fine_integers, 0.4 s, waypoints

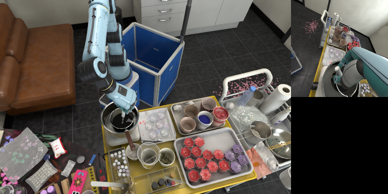R 653 376 1065, 3 -17 -98, -41 89 -17, 16, tips 18 32 148, 18 79 149, 8 51 87, -12 48 78, -26 46 70. Camera 979 690 1784, -48 -29 -83, -53 85 0
65266,37588,106532,6633,-30548,2784,1564,1792,3177,14776,1843,7939,14940,782,5102,8734,-1177,4753,7794,-2551,4638,7039

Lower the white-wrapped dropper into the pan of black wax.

65156,37701,108082,6633,-30548,2785,2533,1791,2413,14776,1784,8710,14941,775,5116,8760,-1178,4759,7840,-2525,4657,7043
